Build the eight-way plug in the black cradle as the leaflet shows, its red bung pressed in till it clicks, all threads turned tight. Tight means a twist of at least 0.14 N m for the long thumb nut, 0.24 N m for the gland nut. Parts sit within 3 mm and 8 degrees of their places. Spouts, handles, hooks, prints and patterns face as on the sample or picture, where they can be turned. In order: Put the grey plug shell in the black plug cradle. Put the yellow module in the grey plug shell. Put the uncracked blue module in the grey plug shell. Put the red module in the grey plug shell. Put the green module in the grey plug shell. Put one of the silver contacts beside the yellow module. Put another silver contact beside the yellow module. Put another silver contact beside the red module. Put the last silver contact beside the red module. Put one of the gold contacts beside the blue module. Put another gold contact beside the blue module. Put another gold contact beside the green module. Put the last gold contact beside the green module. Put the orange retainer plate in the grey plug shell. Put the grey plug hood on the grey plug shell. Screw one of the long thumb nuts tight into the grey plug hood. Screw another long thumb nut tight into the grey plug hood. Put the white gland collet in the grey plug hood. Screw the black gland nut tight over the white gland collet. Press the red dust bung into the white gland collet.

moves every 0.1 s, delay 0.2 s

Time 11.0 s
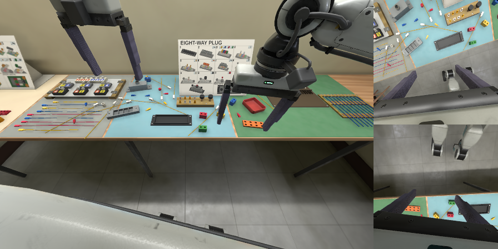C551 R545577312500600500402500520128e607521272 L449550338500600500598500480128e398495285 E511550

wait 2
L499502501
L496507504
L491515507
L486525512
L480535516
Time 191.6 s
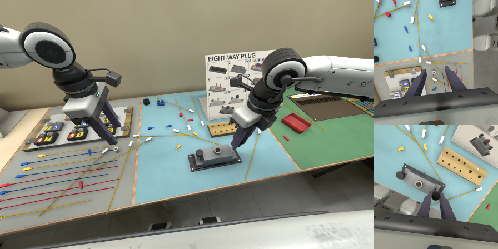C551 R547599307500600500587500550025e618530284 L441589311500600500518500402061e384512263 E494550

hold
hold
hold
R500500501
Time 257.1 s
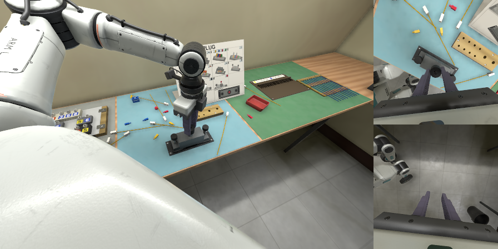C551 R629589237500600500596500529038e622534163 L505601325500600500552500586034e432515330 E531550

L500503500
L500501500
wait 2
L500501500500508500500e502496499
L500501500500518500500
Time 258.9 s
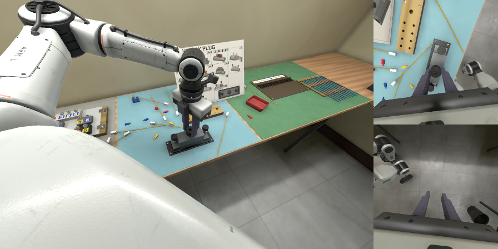C550 R629589237500600500596500529038e622534163 L505603325500600500563500422034e432521331 E531550

L501501500500555500500e500503501
L501501500500554500500
L501501500500554500500
L501501500500555500500e500503501
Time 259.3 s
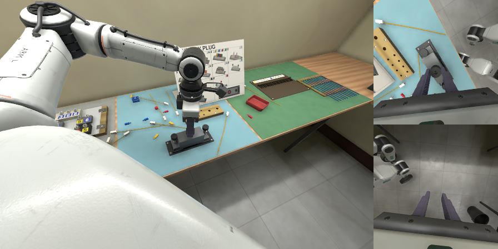C551 R629589237500600500596500529038e622534163 L505603325500600500485500401034e432521331 E531550

L501501500500555500500
L501501500500555500500
L501501499500555499500e500503500
L501501499500555499500
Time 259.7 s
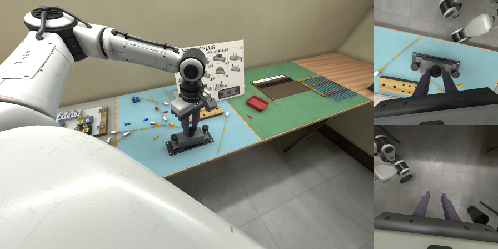C550 R629589237500600500596500529038e622534163 L505604325499600500417500444034e432523331 E531550

L501501499500555500500e500501500
L501501500500554500500
L500501500500554500500
L500501500500555500500e499501500
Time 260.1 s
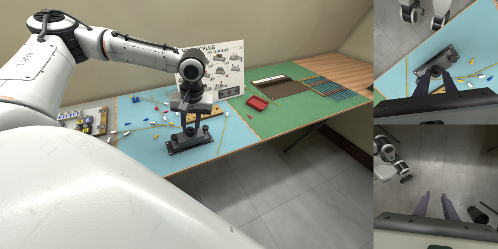C550 R629589237500600500596500529038e622534163 L505603325500600500403500523034e431524332 E531550

L500501500500555500500
L500501500500552500500
L500501500500540500500
L500501500500526500500e500499500
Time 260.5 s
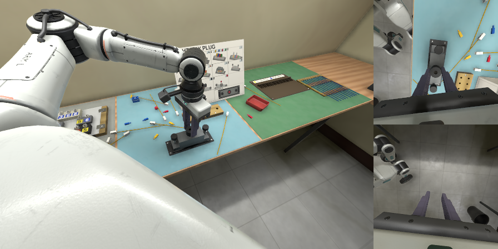C550 R629589237500600500596500529038e622534163 L505603325500600500450500587034e431525332 E531550

L500501500500512500500
L500501500500504500500
hold
hold
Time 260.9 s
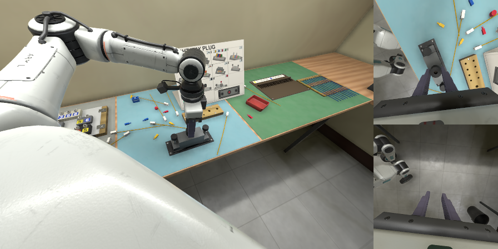C550 R629589237500600500596500529038e622534163 L505603325500600500490500600034e431525332 E531550

L500500501500499500510
L499500501500498500500
L499499501500491500500
L500499500500482500500
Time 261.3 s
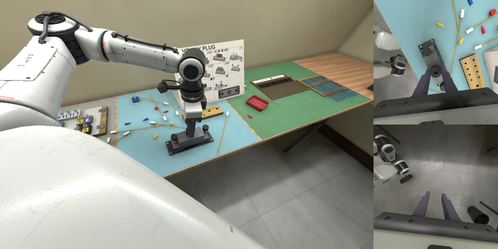C550 R629589237500600500596500529038e622534163 L505603325500600500491500600034e431525332 E531550

L500500500500468500500
L500500500500455500500e500498500
L500500500500449500500
L500500500500448500500e501495499
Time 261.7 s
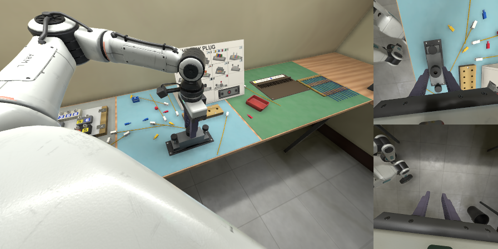C551 R629589237500600500596500529038e622534163 L505603325500600500456500590044e431525332 E531550

L500501500500448500500
L501499500500449500500
L500499500500449500500
L500500500500448500500e500497500
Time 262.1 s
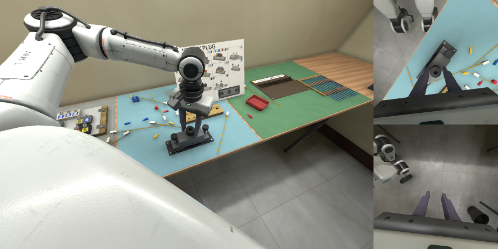C551 R629588237500600500596500529038e622534163 L505603325500600500405500532044e431523331 E531550

L500501500500448500500
L500500500500448500500
L500500500500448500500e500495499
L500500500500448500500
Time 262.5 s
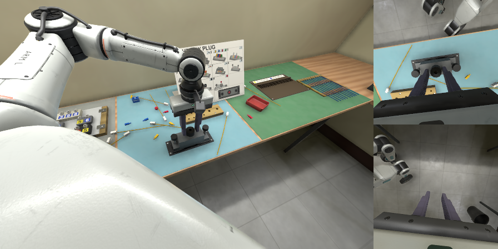C550 R629589237500600500596500529038e622534163 L505603325500600500410500457044e431523331 E531550

L500500500500449500500
L500500500500449500500
L500500500500448500500e501497500
L500500499500448500500
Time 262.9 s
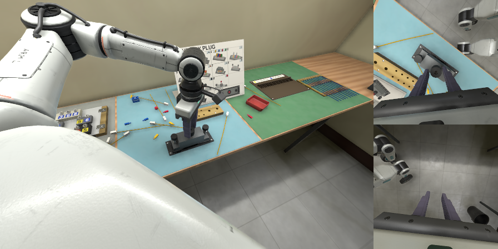C551 R629589237500600500596500529038e622534163 L505603325500600500466500406044e431522331 E531550

L500500500500448500500e501495499
L500501500500448500500
L500500500500448500500
L500499500500448500500e500494499
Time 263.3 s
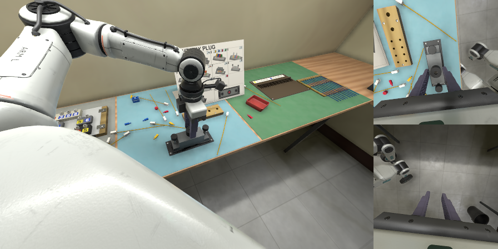C551 R629589237500600500596500529038e622534163 L505603325500600500543500410044e432521331 E531550

L500500500500448500500
L500500500500449500500
L500500500500449500500
L500500500500448499500e500495499
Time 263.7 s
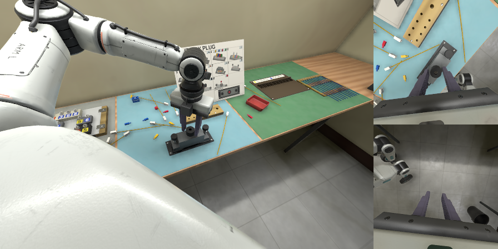C550 R629589237500600500596500529038e622534163 L505603325500600500594501466044e432519331 E531550

L500500500500448499500
L500500500500448500500
L500500500500448500500e501496499
L500500500500451500500
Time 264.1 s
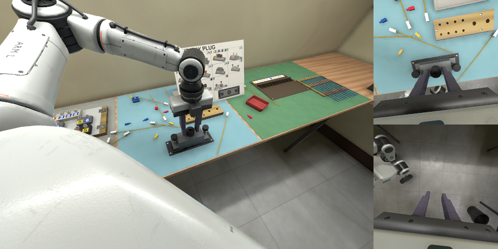C550 R629589237500600500596500529038e622534163 L505603325500600500591500542044e432518330 E531550

L500500500500462500500
L500500500500475500500
L500500500500488500500
hold
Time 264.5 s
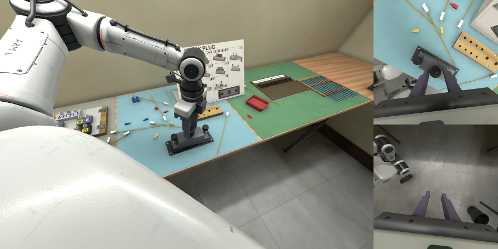C551 R629589237500600500596500529038e622534163 L505603325500600500548500588044e433516330 E531550

hold
L500500500500501500460
L500500500500502500460
L500501500500509500460e499499500
L500502500500518500500
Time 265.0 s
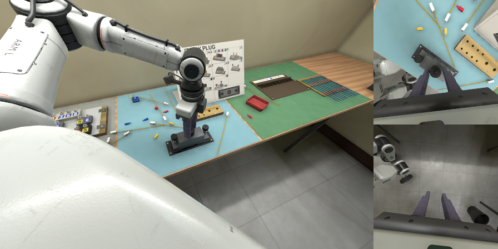C551 R629589237500600500596500529038e622534163 L505603325500600500542500591044e433516330 E531550

L500501500500532500500
L500501500500545500490e498504501
L500501500500551500490
L500501500500552500490e499502500
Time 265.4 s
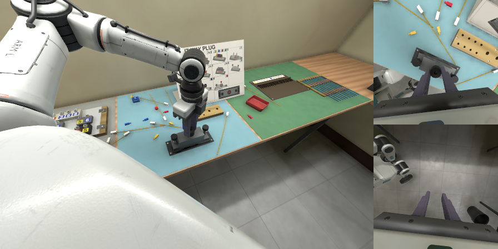C550 R629589237500600500596500529038e622534163 L505604325500600500566500575034e433517330 E531550

L500501500500552500500
L500501500500552500500
L500501500499552500500e499503501
L500501500500552500500
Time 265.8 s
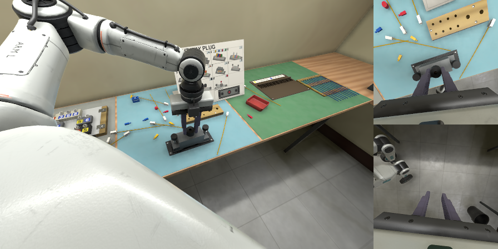C550 R629589237500600500596500529038e622534163 L505603325500600500600500508034e432518331 E531550

L500501500500552500500
L500501500500551500500e500502500
L500501500500551500500
L500501500500552501500
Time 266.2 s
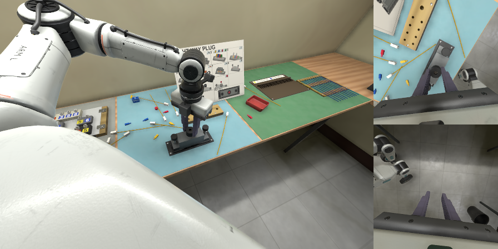C550 R629589237500600500596500529038e622534163 L505604325500600500576500435034e432520331 E531550

L500501500500552500500
L500501500500552500500e500501500
L500501500500552500500
L500501500500552500500
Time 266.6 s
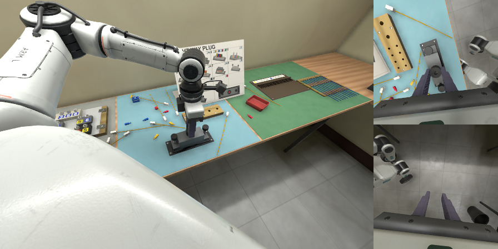C551 R629589237500600500596500529038e622534163 L505604325500600500509500400034e431522331 E531550

L500501500500552500500
L500501501500552500500e500500500
L500501501500552500500
L500501501500552500500
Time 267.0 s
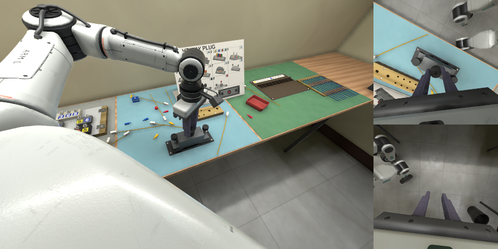C551 R629589237500600500596500529038e622534163 L505603325500600500436500423034e431523331 E531550

L500501501500552500500
L500501501501552500500e500500500
L500501501500551500500
L500501501500552500500
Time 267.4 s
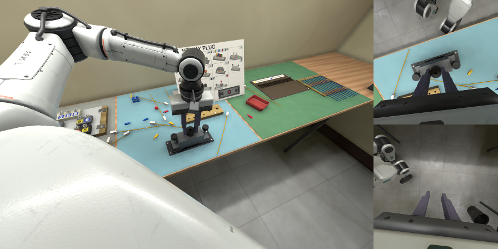C550 R629588237500600500596500529038e622534163 L505603325500600500400500490034e431524331 E531550

L500501501501552500500
L500501501500552500500e500500500
L500501501500552500500
L500501500500550500500
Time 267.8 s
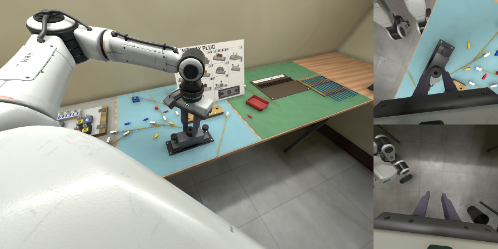C550 R629589237500600500596500529038e622534163 L505603325500600500422500563034e431525332 E531550

L500501500500538500500
L500501500500525500500
L500501500500512500500
hold
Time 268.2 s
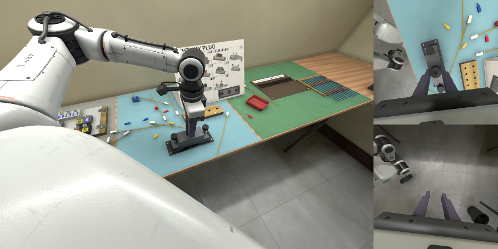C551 R629588237500600500596500529038e622534163 L505603325500600500481500598034e431525332 E531550

hold
L500500500500500500510
L500499500500499500500
L501499500500492500500e500496500
L501499500500482500500
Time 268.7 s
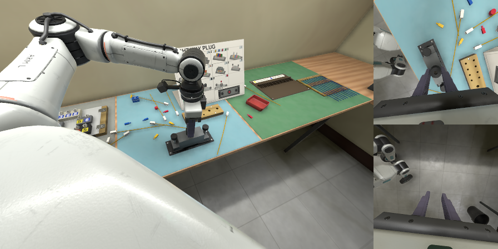C551 R629588237500600500596500529038e622534163 L505603325500600500492500600034e431526332 E531550

L500499500500467500500
L500500500500455500500
L500500500500450500500e500495499
L500500500500448500500
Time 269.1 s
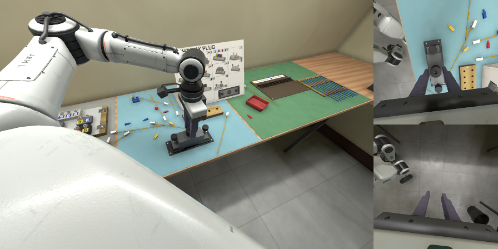C551 R629589237500600500596500529038e622534163 L505604325500600500456500590044e431525332 E531550

L500500500500448500500
L500500500500448500500
L500500500500448500500e501497500
L500500500500448500500
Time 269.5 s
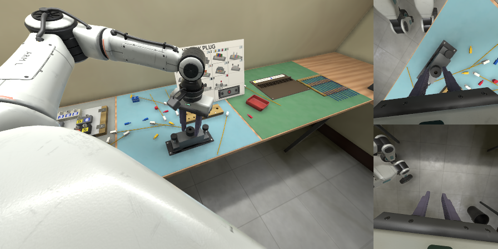C551 R629588237500600500596500529038e622534163 L505603325500600500406500534044e431524331 E531550

L500500500500449500500
L500501500500449500500e501495499
L500500500500448500500
L500499500500448500500
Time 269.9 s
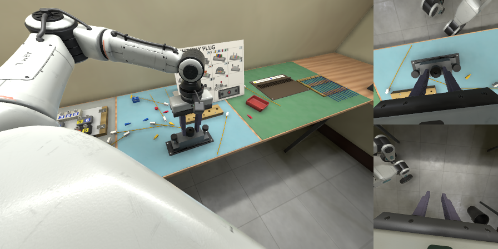C551 R629589237500600500596500529038e622534163 L505604325500600500409500458044e431524331 E531550

L500500500500448500500
L500500500500448501500e502496500
L500500500500448500500
L500500500500448500500
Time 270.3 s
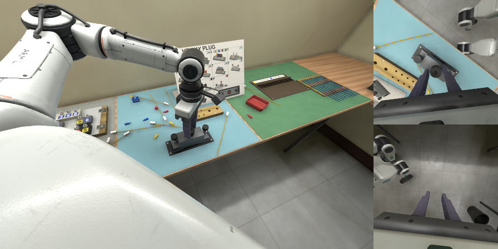C551 R629589237500600500596500529038e622534163 L505604325500600500466500406044e431522331 E531550

L499501500499449500500e501495499
L500500500500449500500
L501499500500448500500
L500500500500448500500
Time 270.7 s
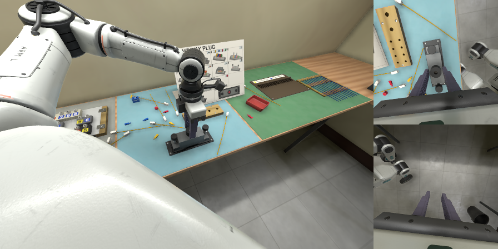C551 R629589237500600500596500529038e622534163 L505604325500600500541500409044e432521331 E531550

L500501500500448500500e501498500
L500500500500448500500
L500500500500448500500e501495499
L500500500500449500500
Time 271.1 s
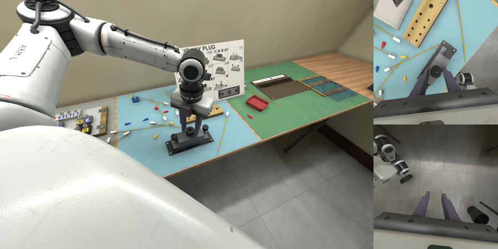C551 R629589237500600500596500529038e622535163 L505604325500600500594500465044e432520331 E531550

L500500500500449500500
L500500500500448499500e500496499
L500500500500448499500
L500499499500450500500
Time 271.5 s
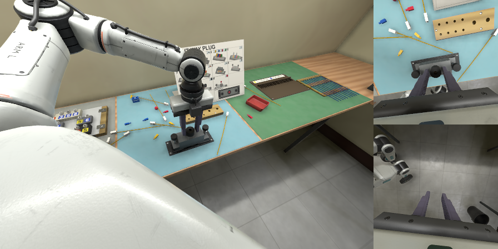C551 R629589237500600500596500529038e622534163 L505604325500600500591500541044e432518331 E531550

L500500500500462500500e501495499
L500500500500476500500
L500500500500488500500
hold
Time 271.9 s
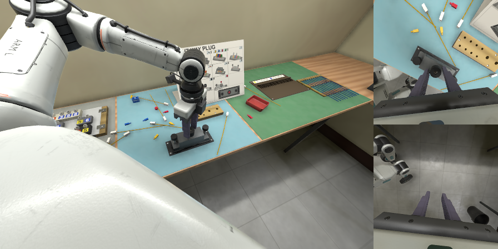C551 R629589237500600500596500529038e622534163 L505604325500600500549500587044e433516330 E531550

hold
hold
L500500500500501500460
L500500500500502500460
L500501500500509500460
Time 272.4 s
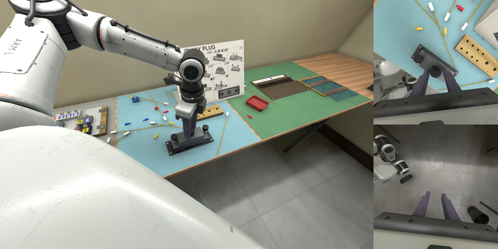C551 R629589237500600500596500529038e622534163 L505604325500600500543500590044e433516330 E531550

L500501500500518500500
L500501500500532500490
L500501500500545500490e499502500
L500501500500551500490
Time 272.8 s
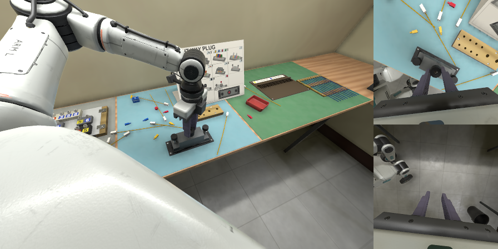C550 R629589237500600500596500529038e622535163 L505604325500600500560500580034e433517330 E531550

L500501500500552500500
L500502500500552500500
L500502500500552500500e500503501
L500502500500551500500
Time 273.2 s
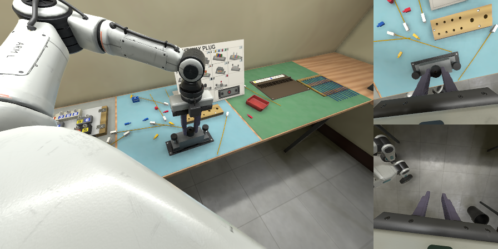C551 R629589237500600500596500529038e622534163 L505603325500600500599500517034e432518330 E531550

L500502500500551500500
L500502500500552500500e500502500
L500502500500552500500
L500502500500552500500
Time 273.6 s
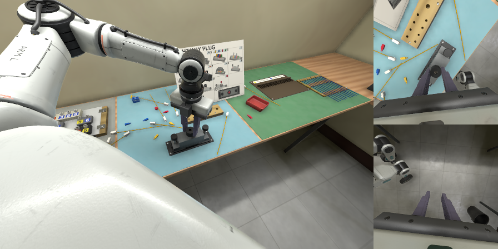C550 R629589237500600500596500529038e622534163 L505604325500600500582500443034e432520331 E531550

L500502500500552500500
L500502500500552500500e501503501
L500502500500552500500
L500502500500552500500
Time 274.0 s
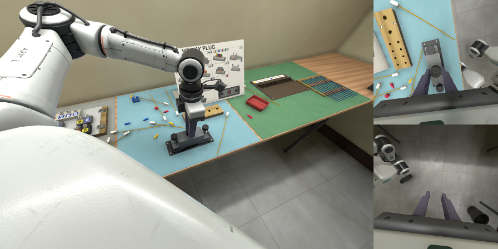C550 R629589237500600500596500529038e622535163 L505604325500600500518500402034e431521331 E531550

L500502500500551500500e501501500
L500502500500551500500
L500502500500552500500
L500502500500552500500
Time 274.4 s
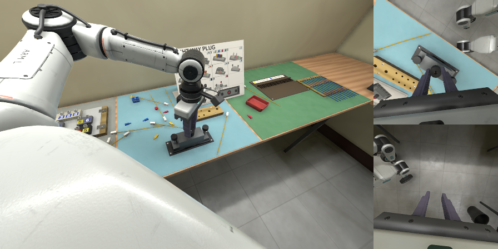C550 R629589237500600500596500529038e622534163 L505604325500600500444500417034e431522331 E531550

L500502500500552500500e501501500
L500502500500552500500
L500502500500552500500
L500502500500552500500e500503501
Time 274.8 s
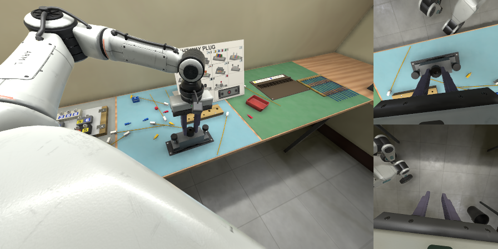C550 R629589237500600500596500529038e622534163 L505604325500600500402500481034e431523331 E531550

L500501500500552500500
L500501500500552500500
L500501500500551500500e500501500
L500501500500551500500
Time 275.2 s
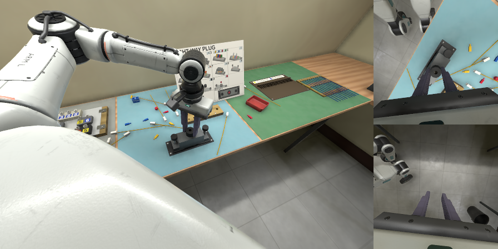C550 R629589237500600500596500529038e622534163 L505604325500600500417500556034e431525332 E531550

L500501500500550500500
L500501500500539500500
L500501500500525500500e499500500
L500501500500512500500
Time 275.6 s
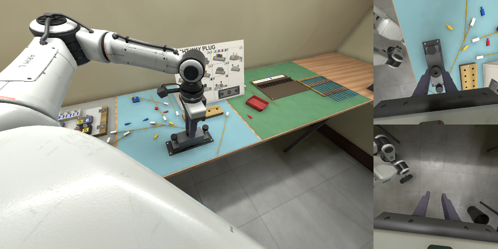C550 R629589237500600500596500529038e622535163 L505604325500600500476500597034e431526332 E531550

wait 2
L500501500500500500510
L500500500500499500500
L500500500500492500500
L500500500500482500500
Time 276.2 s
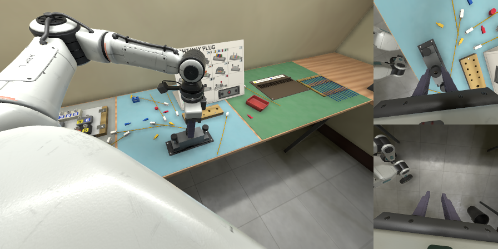C550 R629589237500600500596500529038e622534163 L505604325500600500492500600034e431526332 E531550

L500500500500467500500e500498500
L500500500500454500500
L500500500500449500500e500495499
L500500500500449500500
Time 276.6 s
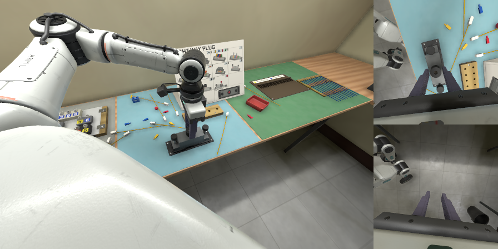C551 R629589237500600500596500529038e622534163 L505604325500600500465500594044e431526332 E531550

L501499500500449500500
L500499500500448500500
L500500500500448500500e500497500
L500501500501448500500
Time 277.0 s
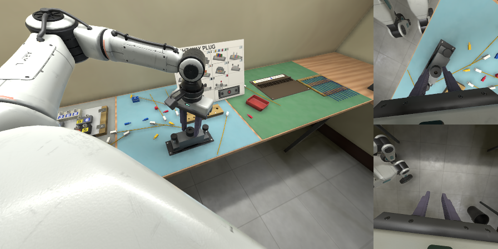C551 R629589237500600500596500529038e622534163 L505604325500600500410500543044e431524331 E531550

L500500500501448500500e501494499
L500500500500448500500
L500500500499448500500
L500500500500448500500
